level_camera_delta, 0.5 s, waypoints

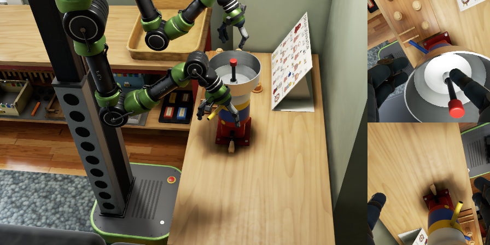R 30 1097 1072, 0 100 0, -91 0 41, 120, tips 0 -69 146, 12 68 146, -12 68 147. L 109 1033 1435, -3 100 3, 78 4 -63, 55, tips 0 37 145, 12 -35 146, -12 -36 147. Base. Camera 2190, -6 72 70, 100 9 0

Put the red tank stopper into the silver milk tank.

R500500500t500500500i500501501 L505552642498474497501t500500500i500500500m500499500 B500500500
